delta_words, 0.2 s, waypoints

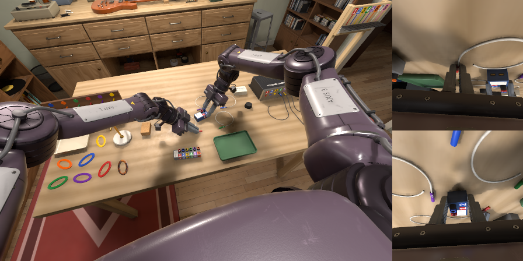R 37 558 515, -45 85 -28, 53 0 -85, 34. L -13 565 412, 67 74 4, -6 0 100, 5. Camera 581, -2 81 59, 100 2 0

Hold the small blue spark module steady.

R down 1 tipaway 0 close 9 L near 1 tipaway 0 close 5
